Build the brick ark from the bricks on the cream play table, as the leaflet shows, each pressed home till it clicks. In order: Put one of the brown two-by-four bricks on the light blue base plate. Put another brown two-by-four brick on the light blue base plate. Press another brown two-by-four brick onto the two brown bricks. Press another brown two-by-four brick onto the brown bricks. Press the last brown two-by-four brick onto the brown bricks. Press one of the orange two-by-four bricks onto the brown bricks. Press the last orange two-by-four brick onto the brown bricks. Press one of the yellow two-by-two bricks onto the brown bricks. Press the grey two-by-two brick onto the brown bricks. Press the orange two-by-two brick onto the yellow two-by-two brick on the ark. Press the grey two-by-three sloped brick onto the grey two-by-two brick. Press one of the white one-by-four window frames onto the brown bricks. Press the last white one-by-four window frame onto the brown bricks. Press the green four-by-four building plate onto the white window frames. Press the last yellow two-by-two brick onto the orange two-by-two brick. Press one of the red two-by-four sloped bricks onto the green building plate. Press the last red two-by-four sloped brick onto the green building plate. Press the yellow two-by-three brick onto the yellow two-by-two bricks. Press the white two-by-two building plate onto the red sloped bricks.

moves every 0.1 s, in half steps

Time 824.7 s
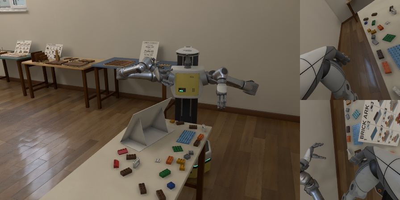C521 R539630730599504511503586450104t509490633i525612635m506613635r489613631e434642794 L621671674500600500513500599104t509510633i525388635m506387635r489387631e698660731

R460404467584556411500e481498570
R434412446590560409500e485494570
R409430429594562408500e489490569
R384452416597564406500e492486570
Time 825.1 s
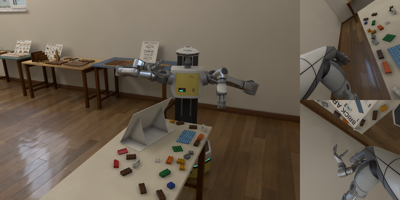C521 R522611715575454453552585500104t509490633i525612635m506613635r489613631e431639810 L621671674500600500513500599104t509510633i525388635m506387635r489387631e698660731

R363482413599564406500e497480566
R348516416599566406500e501476565
R336548426597568405500e506470561
R335576447593570406500
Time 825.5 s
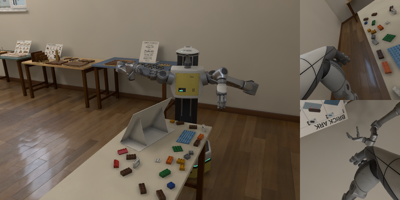C521 R487618696512479403596526507104t509490633i525612635m506613635r489613631e431633824 L621671674500600500513500599104t509510633i525388635m506387635r489387631e698660731

R339600471590572409500
R347616496586572410500
R361626521581572414500
R378630545575572420500
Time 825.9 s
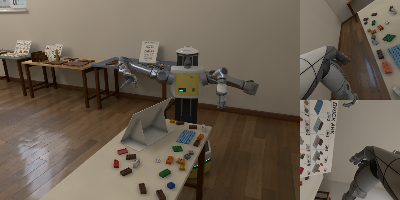C521 R457642695474538411590477463104t509490633i525612635m506613635r489613631e435625835 L621671674500600500513500599104t509510633i525388635m506387635r489387631e698660731

R399626563568570427500
R418618578562568433500
R438608586556564439500
R454594589552560447500
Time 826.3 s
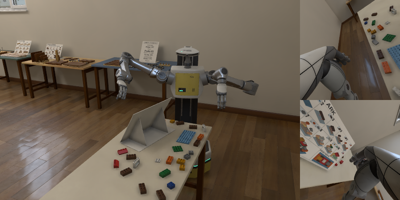C521 R437672714475588460539471412104t509490633i525612635m506613635r489613631e439617841 L621671674500600500513500599104t509510633i525388635m506387635r489387631e698660731

R470580586546556453500
R480564580540550461500
R487550570534542468500
R494538559525534475500
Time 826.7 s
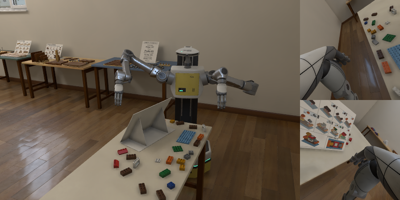C521 R434686731493599491501491400104t509490633i525612635m506613635r489613631e443611844 L621671674500600500513500599104t509510633i525388635m506387635r489387631e698660731

R498526545520526483500
R502514531513516489500
R501506516509508495500
hold
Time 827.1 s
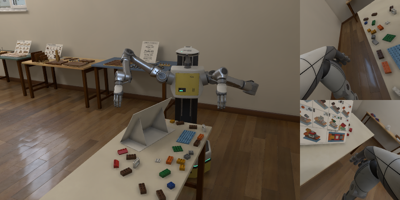C521 R434690737500600500490500401104t509490633i525612635m506613635r489613631e444610845 L621671674500600500513500599104t509510633i525388635m506387635r489387631e698660731

hold
hold
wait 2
R503496503
hold
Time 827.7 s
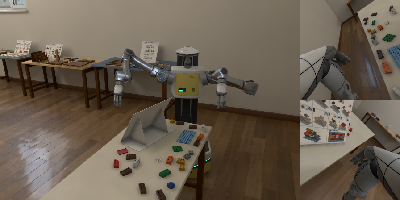C521 R434689737500600500490500401104t509490633i525612635m506613635r489613631e444610845 L621671674500600500513500599104t509510633i525388635m506387635r489387631e698660731

R503496503
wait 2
R501496502
hold
Rr499483501
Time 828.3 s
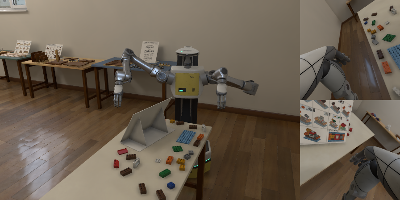C521 R434689737500600500490500401104t509490633i525612635m506613635r489612631e444609845 L621671674500600500513500599104t509510633i525388635m506387635r489387631e698660731

Rr499454491
Ri501500500r500435460
Rr501454444
Rr502482455
